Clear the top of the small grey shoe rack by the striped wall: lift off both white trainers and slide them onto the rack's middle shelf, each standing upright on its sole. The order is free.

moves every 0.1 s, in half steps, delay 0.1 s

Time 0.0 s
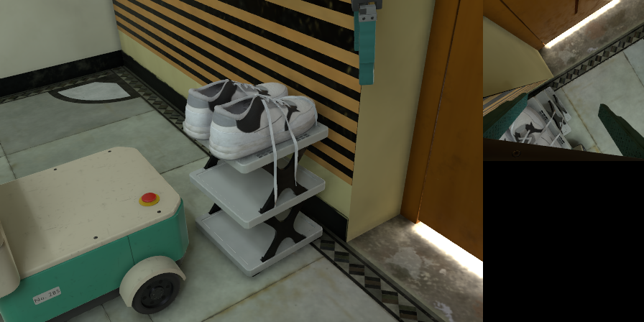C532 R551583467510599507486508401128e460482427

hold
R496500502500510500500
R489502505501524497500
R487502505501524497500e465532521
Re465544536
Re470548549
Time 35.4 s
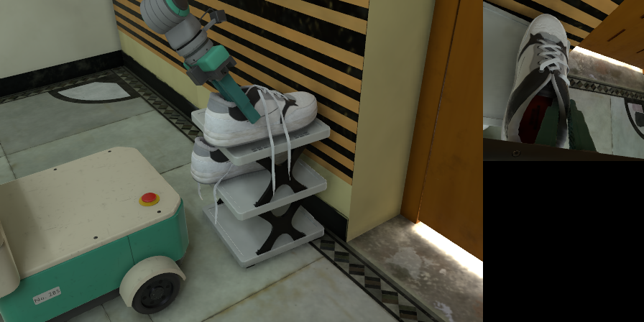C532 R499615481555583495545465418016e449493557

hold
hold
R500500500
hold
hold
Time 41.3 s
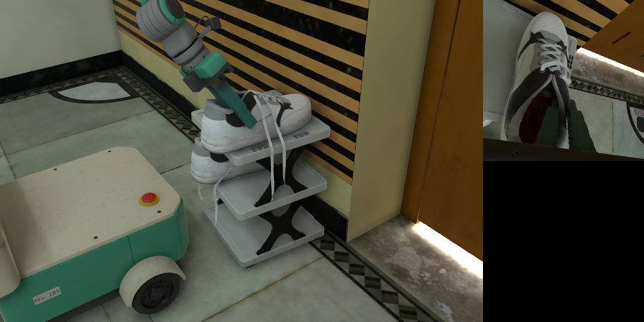C532 R497619482556583497549464421014e446496555

R492476497
R492470497
R491472495
R494482496
R498492501
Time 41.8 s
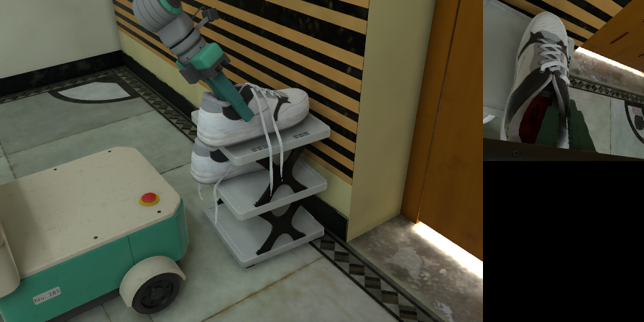C532 R496614481555583496549464421014e445494558

hold
R500498500
hold
R500498500504500498500
hold
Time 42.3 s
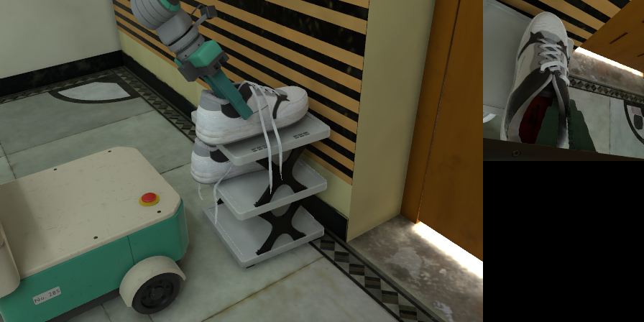C532 R495614481555583496549464421014e445494558

hold
hold
hold
hold
hold
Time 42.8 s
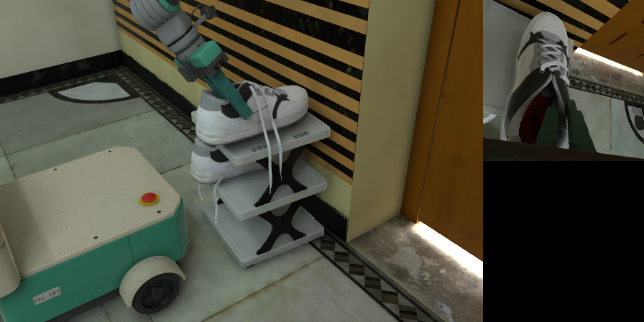C532 R495614481556583497549465420014e445494558

R481498491503502497500e500504494
R459498480505502496500e492510486
R442498470504502494500e481518480
R430500466506502493500e476522473
R419504462506504493500e475526465
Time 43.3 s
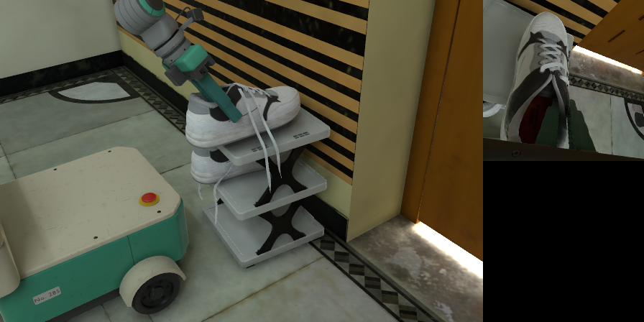C532 R488613477558582498547465419014e443496555

R411506457506504493500e474530457
R408508456506504493500e473530450
R408510456506504493500e474532446
R408512456506504493500e474530442
R408516456506506493500e473530435
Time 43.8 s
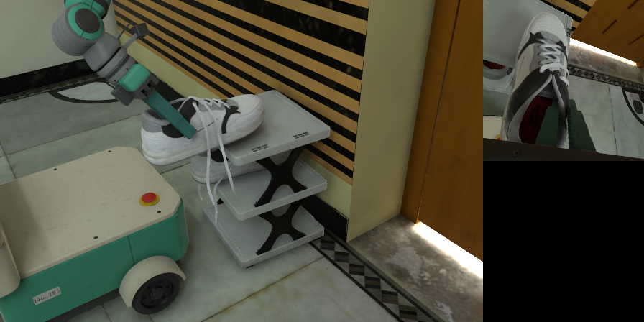C532 R465615465563578499542465416014e436504543

R408520456504506494500e472528432
R411524457503504497500e473526429
R421534461503502501500
R435542468500502506500
R459544480496502512500
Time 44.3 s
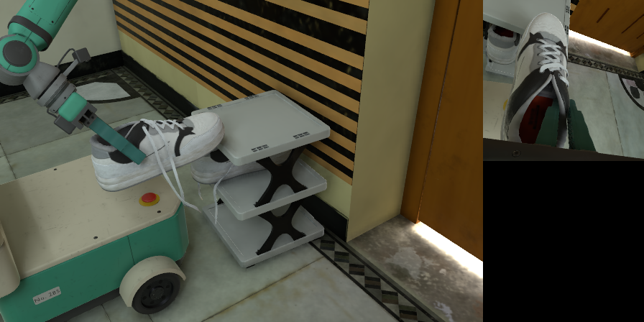C532 R441622454567575498537466413014e429511524

R481538491495500515500
R493522499497500510500
hold
hold
hold
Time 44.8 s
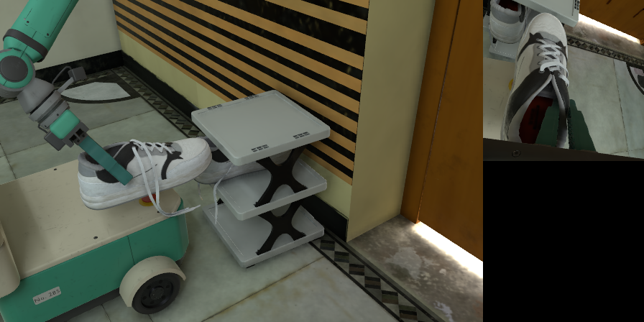C532 R435630451560580495539466415014e427512521

hold
hold
R503500501500500500500
R509512505498500505500
R520522511494502511500
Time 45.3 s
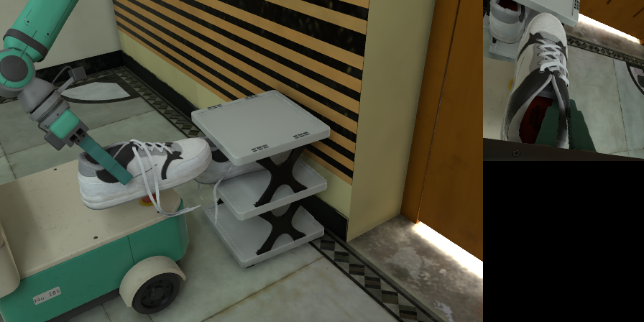C532 R436630451560580495539466415014e428512521

R536530520492502516500e523488540
R550534527492502518500
R563534532493502516500
R574530537495500513500
R575526541496500510500e526486532
